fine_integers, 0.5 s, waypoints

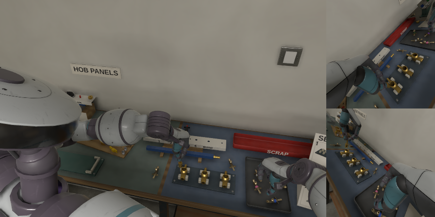R 689 -322 98, 3 12 -99, 70 70 11, 28, tips 21 24 153, 22 91 155, 9 54 93. L 613 25 125, -7 -1 -100, -100 1 7, 0, tips 31 -50 153, 31 -68 152, 8 -44 93. Base. Camera -62 -386 954, 66 47 -59, 56 -83 -3
68887,-32231,9844,-11843,-28832,-1911,2803,2107,2449,15344,2172,9146,15464,878,5438,9273,61293,2492,12475,21724,-21881,-737,0,3059,-4968,15311,3132,-6822,15153,818,-4399,9258,0,0,0

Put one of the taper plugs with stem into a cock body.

68877,-32322,9790,-11840,-28824,-1918,2745,2120,2534,15296,2157,9078,15458,875,5456,9283,61526,723,11689,25114,-17854,-549,0,3266,-6649,14678,2965,-5730,14642,815,-4399,9233,2,-6,1
